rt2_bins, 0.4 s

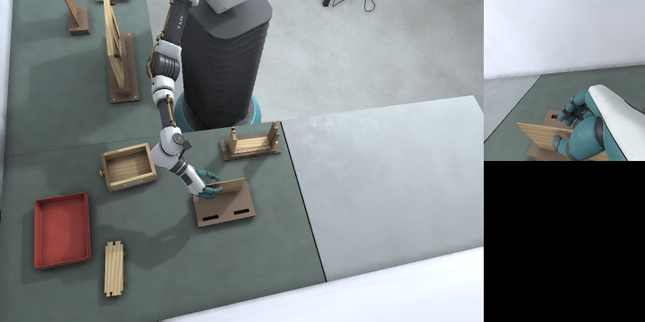R 594 -468 933, 35 74 -57, 92 -40 5, 22, tips 15 28 124, 21 65 125, 4 66 125, -12 66 122, -28 68 110. Base. Camera 890 -743 2078, -25 32 -91, 59 80 11

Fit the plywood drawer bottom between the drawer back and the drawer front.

0 132 137 122 128 128 128 195 128 128 128 128 128 128 128 128 128 128 128 128 128 128 128 128 128 128
